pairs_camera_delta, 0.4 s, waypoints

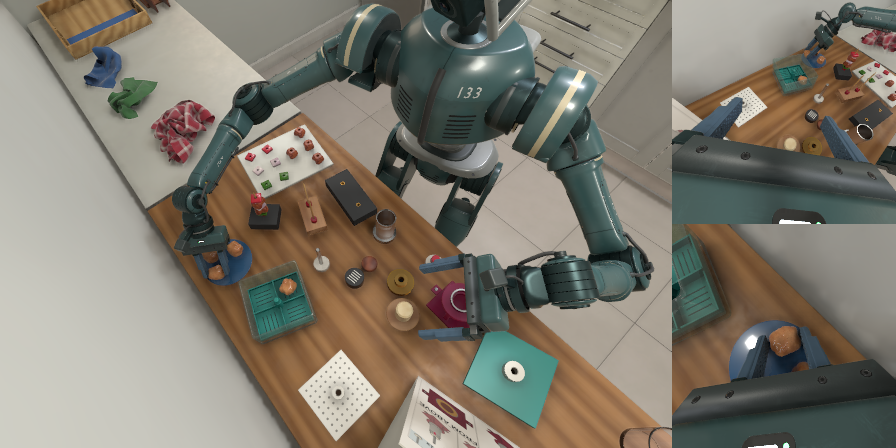R -318 125 916, 13 87 47, -99 15 -1, 45. L 158 131 599, -79 24 57, 15 -82 55, 110. Base. Camera 866, -7 -48 -88

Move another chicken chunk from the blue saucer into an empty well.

R: position x=+0 y=-1 z=-2 grip=-8 | base forward=+0 left=+0 turn_left=+0.0
